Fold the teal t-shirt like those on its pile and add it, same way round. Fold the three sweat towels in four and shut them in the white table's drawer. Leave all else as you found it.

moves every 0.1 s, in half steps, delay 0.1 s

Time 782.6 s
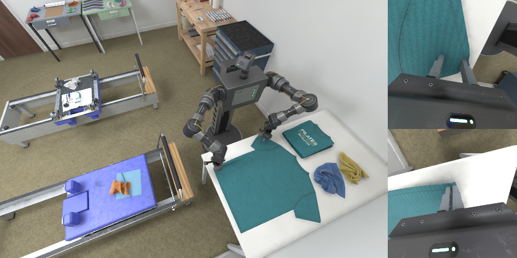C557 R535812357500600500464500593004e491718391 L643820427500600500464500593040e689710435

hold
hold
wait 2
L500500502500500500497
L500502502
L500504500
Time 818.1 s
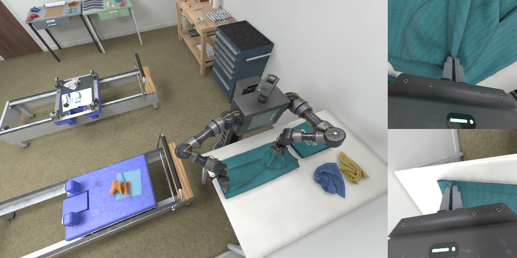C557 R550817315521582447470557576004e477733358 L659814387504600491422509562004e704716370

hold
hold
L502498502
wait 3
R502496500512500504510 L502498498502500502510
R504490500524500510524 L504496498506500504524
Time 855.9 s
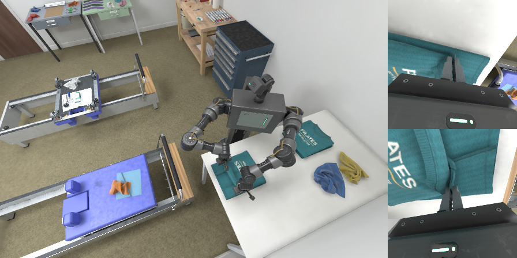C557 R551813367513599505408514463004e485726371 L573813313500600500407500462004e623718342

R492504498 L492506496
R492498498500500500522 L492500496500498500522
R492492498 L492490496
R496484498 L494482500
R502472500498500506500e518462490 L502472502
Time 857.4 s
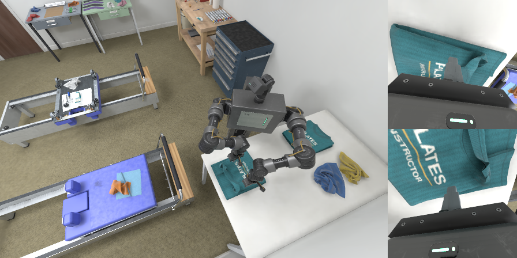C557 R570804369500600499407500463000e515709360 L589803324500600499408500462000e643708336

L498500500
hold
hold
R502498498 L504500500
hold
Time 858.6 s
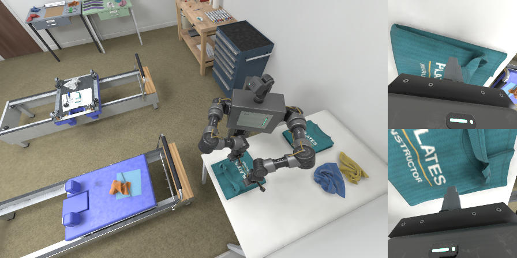C557 R569805368500600499407500463000e514710359 L589805324500600499407500462000e644709336

R474544476 L474544504
R472530482 L470530500
R468516490 L468514492500500500500
R466506492 L464506486
R464504490 L464502484
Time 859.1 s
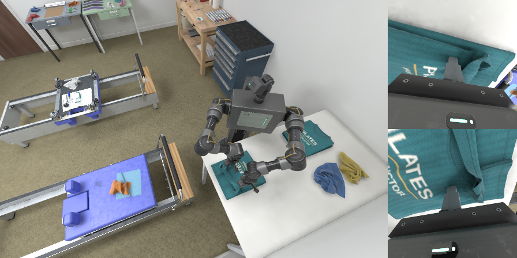C557 R562814363499600501408500462000e508719360 L582814324500600500407500462000e636717337

R466502490 L464502484
R466502490 L464502484
R466502490 L464502484498500504500
R466502490 L462500484496500510500
R466502490 L464500482494500514500
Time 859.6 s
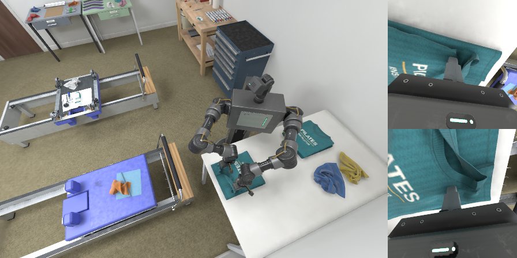C557 R553815360500600500408500462000e499719364 L573815320499600500407499463000e626720340

R466502490e472494516 L464502484494500514500
R466502490 L464502484494500514500
R466502490 L464502484494500514500
R466502492 L464502484494500514500
R464502490 L464502484494500514500
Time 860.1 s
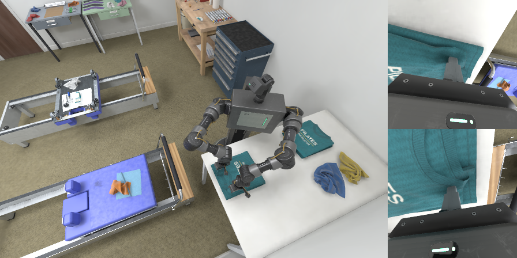C557 R544816358500600500408500462000e492719368 L563815316487599495408486463000e625723341

R466502490 L464500484494500516500
R468498490 L466498484494500514500
R476484494 L476484490496500510500
R488464496 L488466496498500506500
R506448506 L508450500502500498500
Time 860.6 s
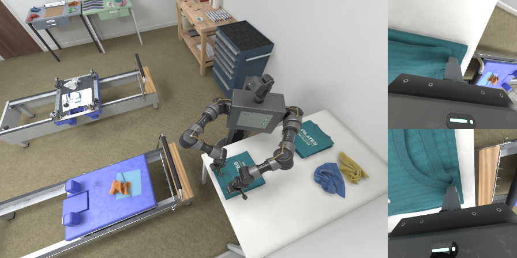C557 R536815355500600501408500462000e485718372 L554815312476597490410474464000e625725341

R526440514500500500515 L528444508506500488515
R550444524 L552446514508500480500e500442508
R570454532500500500530 L570452522510500474528
R584470538e568466466 L586468528510500472500
R580482538 L586482528510500474500
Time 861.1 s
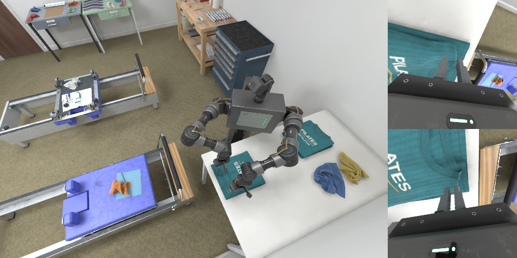C557 R544802360500600500408500462018e490708371 L563802314487599495408486463029e627713341

R554492524 L558492518508500482500
R520498508 L522498506
hold
hold
hold
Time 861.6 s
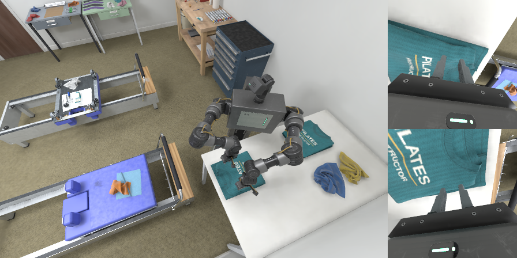C557 R556799365500600500407500462030e501705366 L575799318500600500407500463030e629709341

hold
B500500505
B500500519
L500500500 B500500537
B500500551
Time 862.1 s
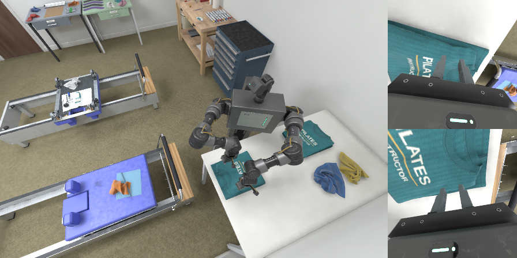C557 R557799364500600500408500460030e502705364 L577799318500600500408500461030e631709342

R506498498 L508500498 B500500554
B500500546
B500500528
hold
R494500502 L492498502
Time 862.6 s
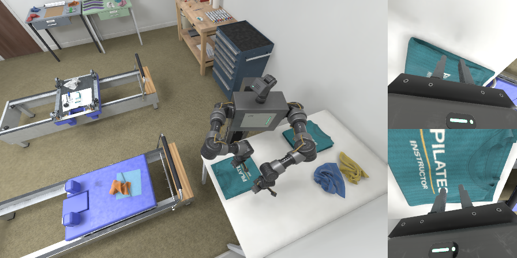C557 R573799357499600500416500446030e518705348 L601799314499600500416500447030e649709347

hold
hold
hold
hold
hold
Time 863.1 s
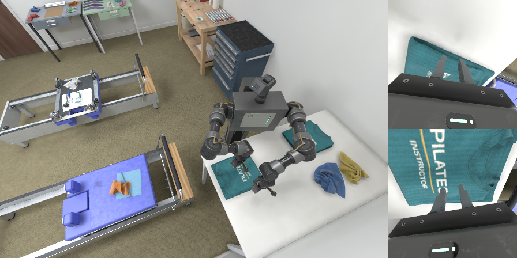C557 R572799357500600500416500446030e518705348 L600799314500600500415500447030e649709347

R510500512500502502503 L506500510500502502503
R522500524498504502507 L516500520498504502507
R538500538498508504500 L530500532498508504500
R548500546496510506510 L536500542496510506504
R554500554496512508500 L538500546496512508500
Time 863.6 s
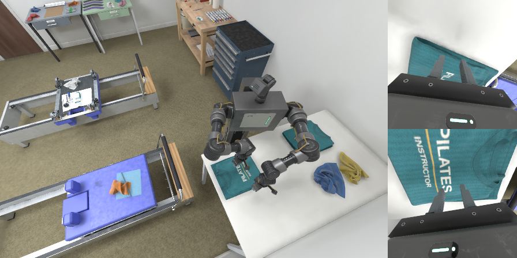C557 R576799361498600499414498449037e524705347 L603799318498600499414498449037e655707346

R554502554496512508505 L538502544496512508505
R552504554498512506500e608482504 L540502542498512506500
R552504552498512506504e612468516 L540504542498512506504
R552504552496512508500e616470522 L538506540498510508500
R552510552496510508500e612492524 L540510538496508508500
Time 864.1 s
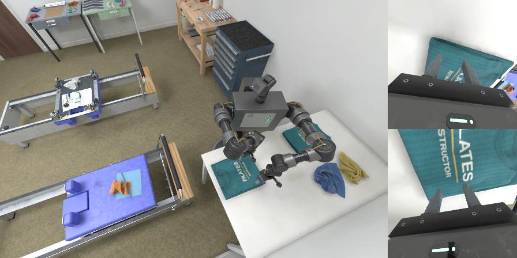C557 R590800375492600496410491458050e553700347 L613800329492600496409491459050e673706345

R550522548496506508500 L538522532496506508500
R542534542498502506500 L534534528498502506500
R532534532498500504500 L526536520500500506500
R522526522498500504500 L516526512
R512516512 L508514508500500502500
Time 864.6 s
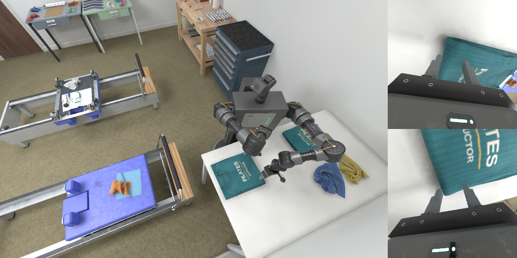C557 R601806387485599494408484463050e579703353 L622806337485599494409484463050e687711345

L504504504
R498500500
hold
hold
L500500500
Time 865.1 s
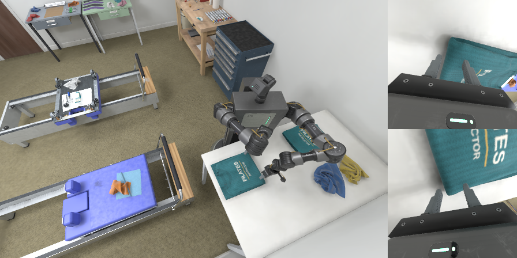C557 R603808388484598493409482463050e582705354 L623808338484599494409483463050e689712345

L498500500
hold
hold
hold
hold
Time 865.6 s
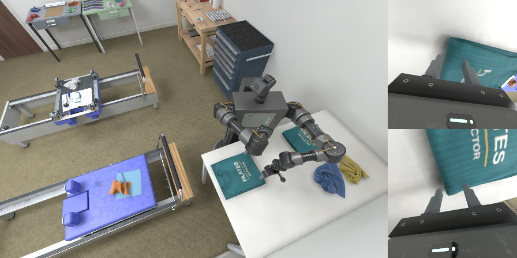C557 R603808388484598493409482463050e582705354 L623808338484599494409483463050e689712344

R500502500 L500502500
R500506500 L498506498
R502510500 L498510498
R502512500 L498512498
R502512502 L500512498498500500500
R502512502 L500512498
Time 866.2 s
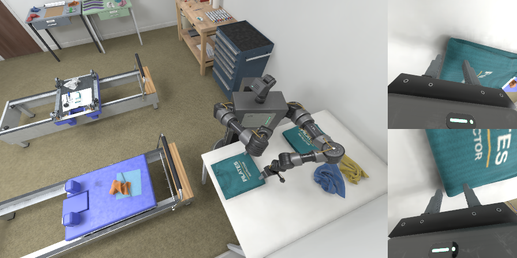C557 R603810388484598493409482463050e583707354 L622810338484599494409483463050e688714344

R500510500 L498510498
R500510500 L498510496e498504498
R500512500502500500500 L498512496e498504498
R502512500 L498512498e498508498
R502512500 L500512498e500510498
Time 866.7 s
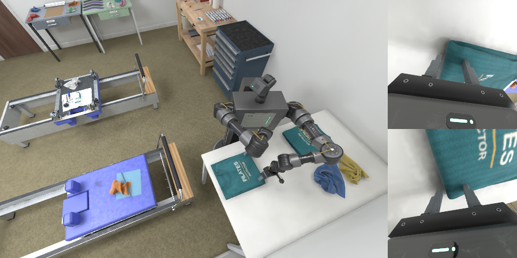C557 R603813388484598494409483463050e584710353 L622813337484598493409483463050e687716344

R502510500 L500510498e498508498
R500510500 L500510500e496504500
R500512500 L500512500
R500512500 L500512500
R500510500 L498510500
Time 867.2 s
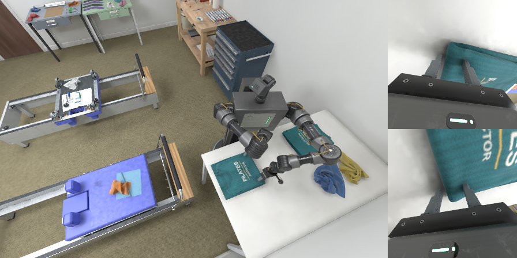C557 R604816388484598494409483463050e584713353 L622816337484598493409483463050e687718343

R500512502 L498512502
R500512500 L500512500
R500512500 L500512500
R500510500 L500510500
R500508500 L500510500
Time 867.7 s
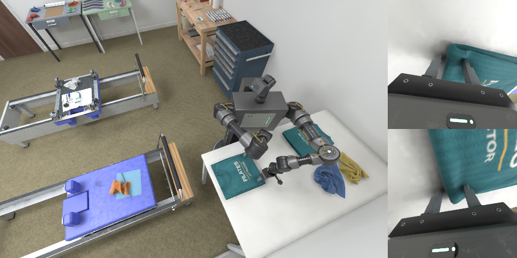C557 R604819388484598494409483463050e585716353 L622819337484598493409482463050e686720343

R500500500 L500500500
hold
hold
hold
hold
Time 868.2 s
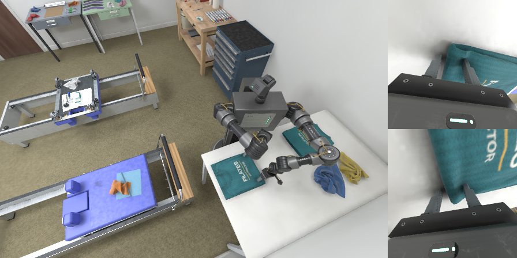C557 R604819388484599494409483463050e585716353 L622819337484598493409482463050e686720343

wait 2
R498502500 L500502500
R498504500 L500504500
hold
R498504500500500500494 L498504500500502500494
R494504498 L496502498
R492502498500500500488 L494502496500500500489
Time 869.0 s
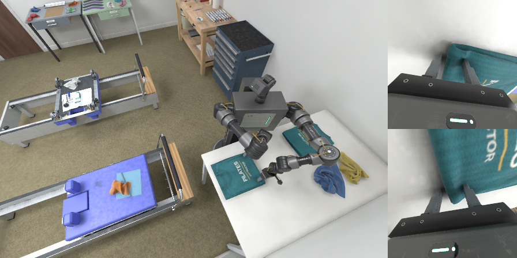C557 R604819388484599494409483463049e585716353 L622819337483598493409482464044e687720343

R492502498 L494502496
R494502498500500500492 L494502498500500498490
R494502496 L494502498
R494502496500500500495 L494504498500500500497
R494502496 L494504496
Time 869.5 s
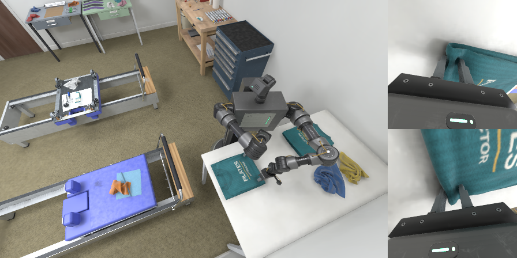C557 R602819387484598494409483463026e583716352 L620819336484598493409482464026e685720343

R494502498500500500492 L494502496500500500492
R492502496 L494502496
R492502496500500500494 L492504496500500498494
R492502496 L492504496
R492504498502500498494 L494502498500498498494
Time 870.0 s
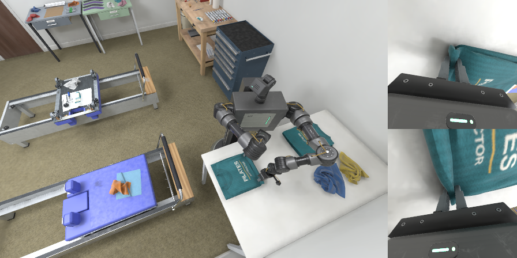C557 R600819387484598493409482463014e582715352 L618819335484598493408482464014e684721343

R492504498 L494502496
R492504498500500500495 L492504496502500500495
R492502496500500500495 L492504496502500500495
R494504496 L496506498500500500500
L498506496
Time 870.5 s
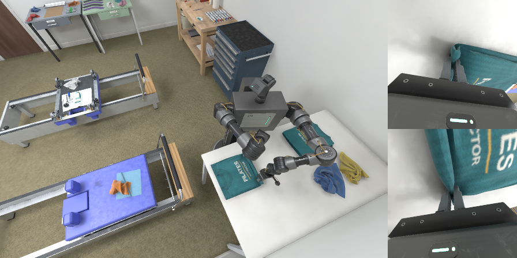C557 R599818386484599494409483463008e580715351 L617818335484598493409482463008e682720342

hold
L500504498
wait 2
R496490498 L500492498502498498500
R496474498502500498500 L498476498502498496500
R492454496502500496500 L494458496502500494500
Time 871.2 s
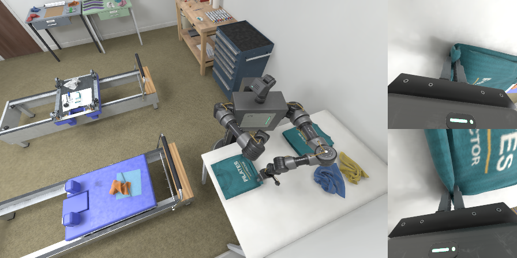C557 R598818386484599494409483463008e580714351 L617817335484599494409483463008e682720342

R488438496502500494500 L490442496504500494500
R484430496502502494500 L484432494502500494500
R482430494502500496500 L482432494502498494500
R480434492502500496500 L478434492
R478436490502500496500 L476434490502500496500
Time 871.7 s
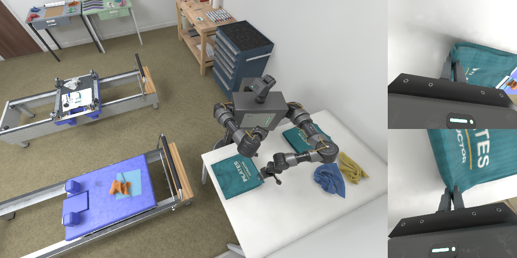C557 R595803385489599495408488463008e568700350 L614803334489599496408488462008e677709344

R478436492504500496500 L476434490502500496500e468448516
R476434492502500496500 L476434492502500494500
R476434492502500496500e434440524 L478432492
R478434492 L478432492500500498500
R482434492 L482432492
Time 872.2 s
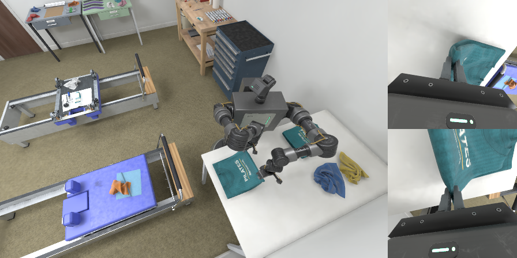C557 R589785382493600497408492463008e551685354 L608786331493600497408492462008e669696348

R484432492500498500500 L482434492500498498500
R482430492 L480432490
R480432492500498500500 L480432492500498500500
R482432492 L482430492500498500500
R484432490500498500500 L486430492e480452532
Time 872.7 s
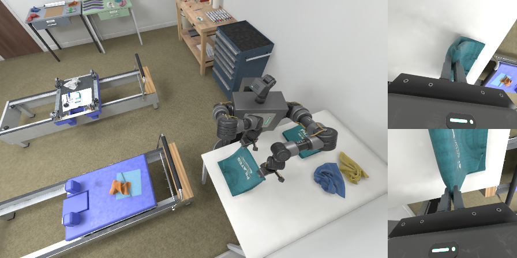C557 R584768380493600497408493462008e535672362 L603768329494600497408493461008e664686353

R484432490500498502500 L490432492500498500500e480444540
R484432490500496502500 L494432494500496500500e486452536
R484432488500488502500 L502432496498488502500e500462528
R486434484498482504500 L512434496498482504500e514466524
R488436480498478506500 L524436494498478506500e526458530
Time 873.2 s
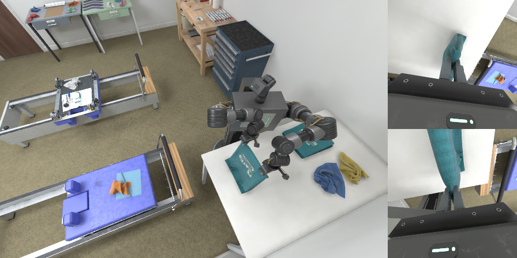C557 R580750377493600497410492457008e523663373 L600750327493600497410493457008e660674361

R492438476498476506500e496458554 L534436496498476506500e534458532
R492444472496474506500e502454560 L540442500496474506500e542466526
R492452470496474506500e508464550 L540450502496472506500e546476518
R492462466496472506500 L538462500496470504500e542478520
R494474464496470504500 L536476498498470504500e536478522
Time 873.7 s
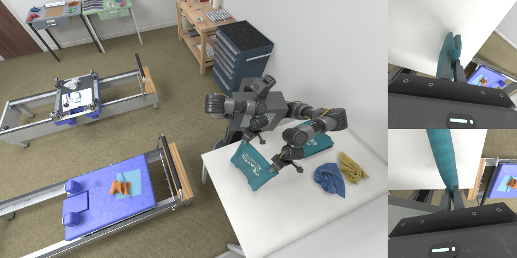C557 R577735371489599493422487439008e522654386 L609735327489599492422487439008e669665368

R494482462496470504500e506486520 L534482500498470504500
R494484462496470504500e508482526 L536484502496470502500
R498484462496470504500e510486520 L536484506496472502500
R500486462496470502500e506494508 L536486506496470502500
R500490460496470502500 L534490504498470502500e530490516
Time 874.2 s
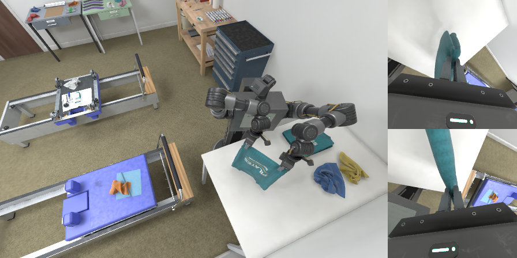C557 R576729361489598487441483421008e523650391 L618729327489598486441482421007e679661372

R500492458496468504500 L530492504498470502500e526484522
R502494458496468504500 L528492508496470502500e524486522
R504494462496470502500 L528492510496470502500e524492514
R506494462496470500500 L526494512496470502500e520494510
R506496460496470500500 L524496512496468502500e516494512
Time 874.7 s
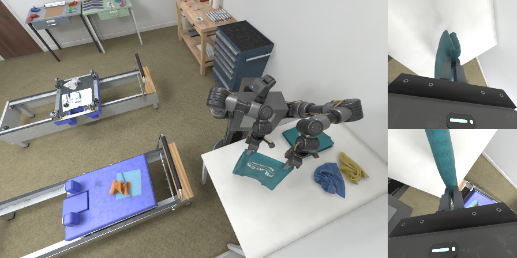C557 R576727351491598481464479409008e525650390 L626727329492598480465479409007e685659377

R506498460496470500500 L520498514498470500500e510488518
R506498460496470502500 L520496514498470500500e506482524
R508496460496470500500 L520494516496470500500e506484522
R510496462496470500500 L520496518496470500500e508490516
R508498468496476500500 L514498514498476500500e506494510
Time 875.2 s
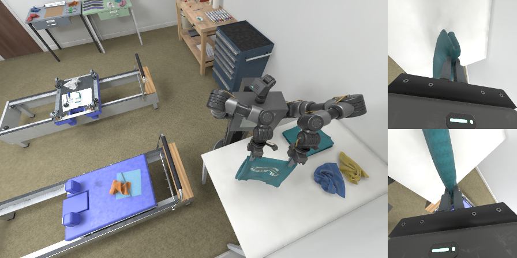C557 R578726340497597477490476403008e526651388 L632726332497597476491475404007e688655381

R506500476496482502500e498510486 L508500510500482500500
R502500488 L504500506500490500500
hold
hold
hold
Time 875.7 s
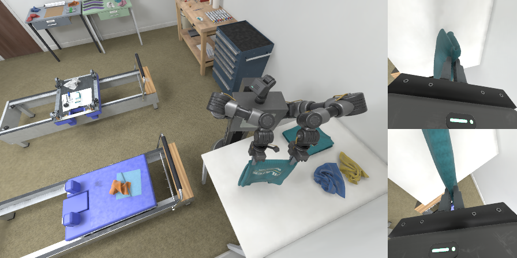C557 R579726335499597474503474403007e526653385 L634726335501597474504474403007e689655383

hold
hold
hold
R498500502500498500500
hold
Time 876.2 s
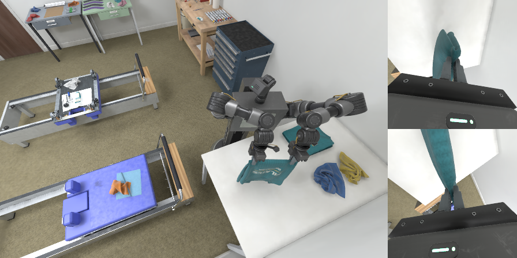C557 R580726335499597474503474403007e526653385 L634726335501597474504474403007e689655383

hold
hold
L500500500
hold
hold
